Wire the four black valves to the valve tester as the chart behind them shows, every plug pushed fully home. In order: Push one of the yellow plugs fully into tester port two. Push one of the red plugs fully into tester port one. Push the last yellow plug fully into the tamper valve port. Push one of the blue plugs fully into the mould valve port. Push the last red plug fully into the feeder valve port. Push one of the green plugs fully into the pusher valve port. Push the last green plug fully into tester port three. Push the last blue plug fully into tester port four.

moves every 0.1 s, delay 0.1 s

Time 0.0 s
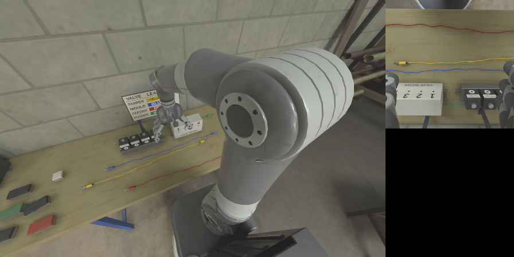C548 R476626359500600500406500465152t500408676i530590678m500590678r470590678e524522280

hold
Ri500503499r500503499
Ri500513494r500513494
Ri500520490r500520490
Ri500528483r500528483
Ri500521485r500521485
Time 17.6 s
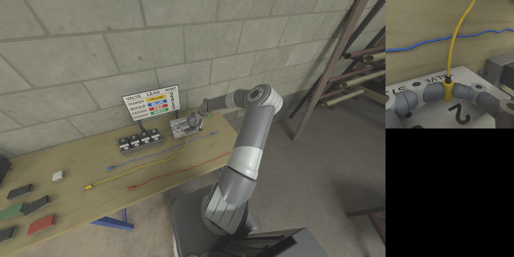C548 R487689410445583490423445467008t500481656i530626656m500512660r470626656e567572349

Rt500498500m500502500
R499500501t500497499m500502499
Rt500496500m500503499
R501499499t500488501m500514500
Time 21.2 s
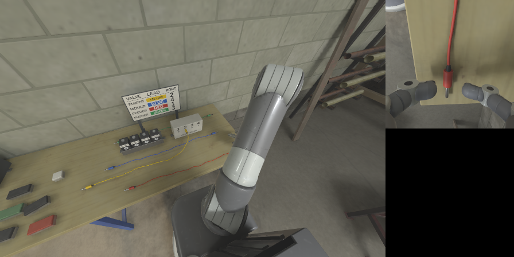C548 R591699380508599511464493593034t500470658i530625657m500527660r470625657e557545330

R498516499500501500500m500495500
R498519500m500495500
R499517500t500503500m500495500
R499512500t500502500m500495500
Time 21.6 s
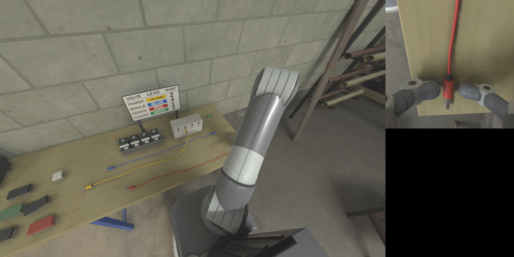C548 R590706380509599511465493593023t500476657i530625657m500522660r470625657e559550334

R499508500m500495500
R499508501t500501502m500495500
Rm500495500
R499507501t500502503m500496501
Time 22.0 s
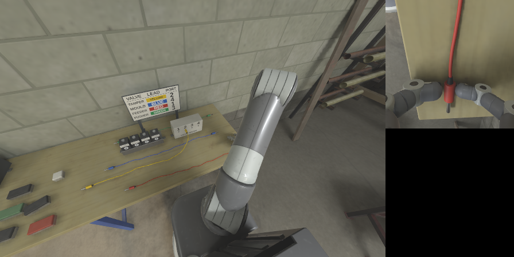C548 R591706380509599510465493593015t500478655i530625657m500516659r470625657e559550335

Rm500496501
Rt500502503m500501501
Rt500500501i500499501m500496498r500499501
R499504502t500506498i500494505m500486493r500494505
R499499502t500512495i500493506m500478486r500493506
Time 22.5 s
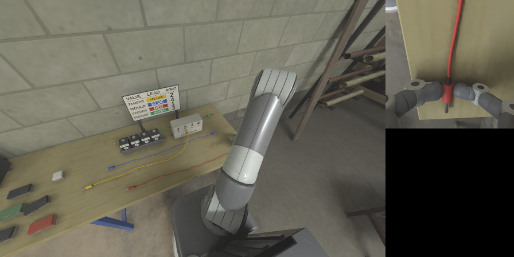C548 R591706380509599510465494593011t500479655i530623658m500513659r470623658e559550335

R499492501t500513494i500492506m500477485r500492506
R500484500t500516493i500492506m500477486r500492506
R500479500i500492506r500492506e490487490
R500480500i500492505r500492505
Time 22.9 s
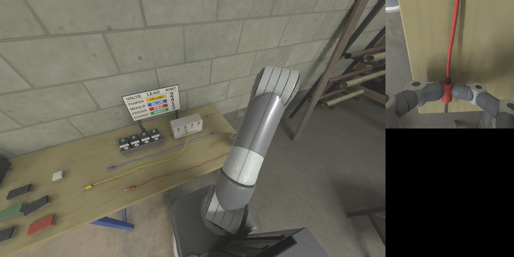C548 R590700380509599511465493593008t500481656i530613666m500512659r470613666e557546331

R500488500i500492505m500476484r500492505
Ri500492505r500492505
R500500500i500492505r500492505
Ri500492505r500492505
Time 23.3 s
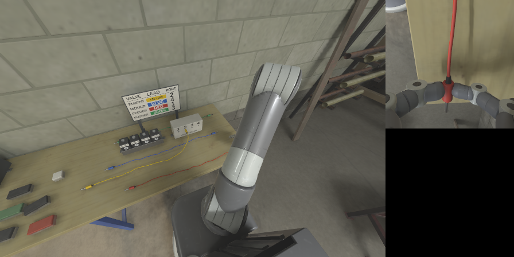C548 R590697380509599511465493593008t500481656i530604672m500512659r470604672e555545330

hold
hold
hold
R495496498500497500500
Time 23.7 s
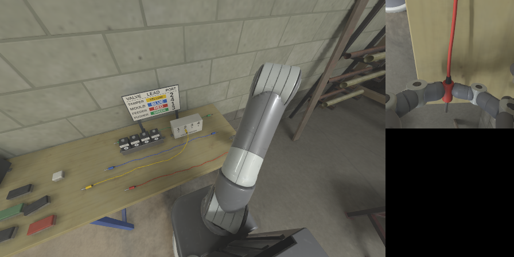C548 R590697380509599511465493593008t500481656i530598675m500512659r470598675e555545330

R488490495499494499500
R477482491498490499500
R468476488497486499500
R464474487497483498500
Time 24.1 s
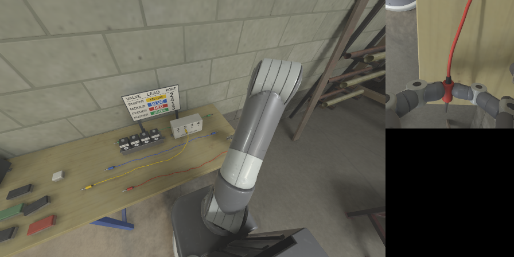C548 R581690377508599510451495587008t500481656i530598675m500512659r470598675e549538323

R462476488497482498500
R460479490496482498500
R459482492496483498500
R458485494497483498500
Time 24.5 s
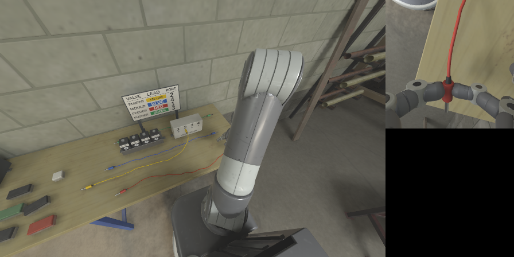C548 R564681372510599508429501571008t500481656i530598675m500512659r470598675e538531313

R457487496497483497500
R456490498497483497500
R454493499497483497500
R454496501498482497500
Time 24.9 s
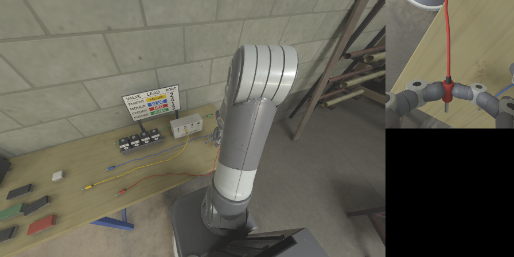C548 R544676371513599507413508549008t500481656i530598675m500512659r470598675e530528308

R453499503498482498500
R452500504498483498500
R452500504499483497500
R452500504499483497500
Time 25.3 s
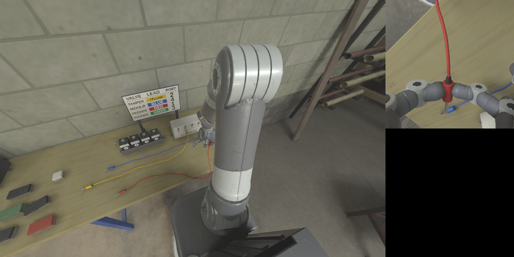C548 R524675372515598509404513524008t500481656i530598675m500512659r470598675e523528308

R452501503499483497500
R454501505500482497500
R454502506500482497500
R456504507500483497500
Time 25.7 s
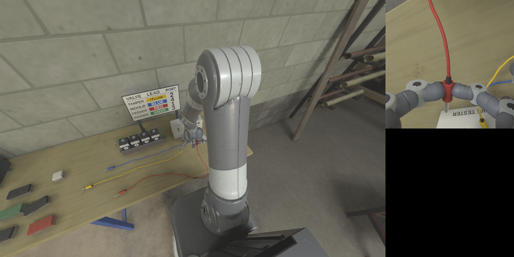C548 R503676374518598512402518498008t500481656i530598675m500512659r470598675e515530311

R458506511501483497500
R463510517501482497500
R468515522501483497500
R476521530501485498500
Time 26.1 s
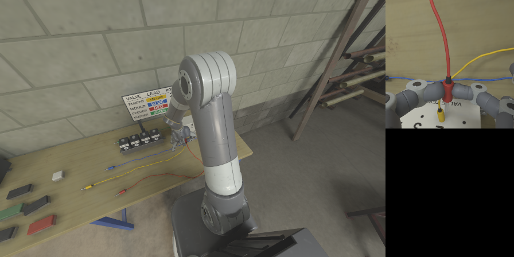C548 R487680382519597518407524472008t500481656i530598675m500512659r470598675e506536319

R482524534501488498500
R489520528501493499500
R494513518
R498505508t500515491m500476485
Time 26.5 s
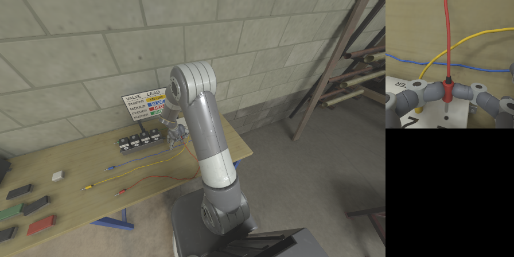C548 R481689393519596520411526462008t500481656i530598675m500512659r470598675e501544329

hold
hold
hold
R498500505
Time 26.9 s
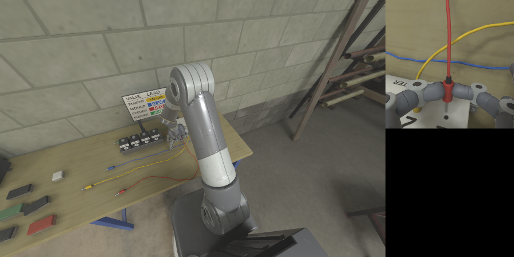C548 R480689394519596521411526462008t500481656i530598675m500512659r470598675e501544329

R496500509
R496500509
R497500508
R497500509
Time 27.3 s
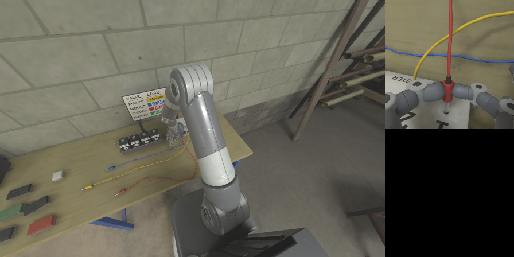C548 R479689397519596521411526462008t500481656i530598675m500512659r470598675e500546331

R495500512
R494499513
R494499514
R494499515
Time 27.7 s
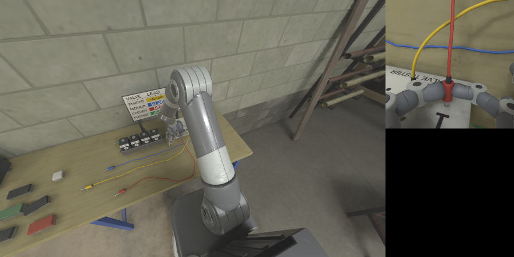C548 R477689402519596520411526462008t500481656i530598675m500512659r470598675e500548334

R494499515501499500500
R494499514t500514493m500475484
hold
hold
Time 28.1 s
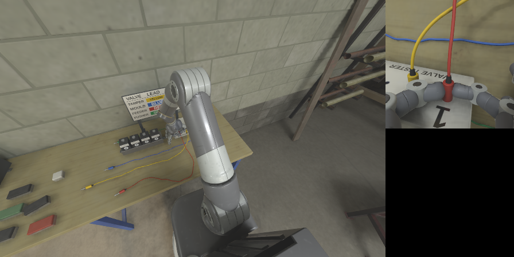C548 R476689405519596521411526462008t500481656i530598675m500512659r470598675e499550336

hold
R499499503t500511494m500480488
R500499500t500504499m500493497
Rt500499500m500501500
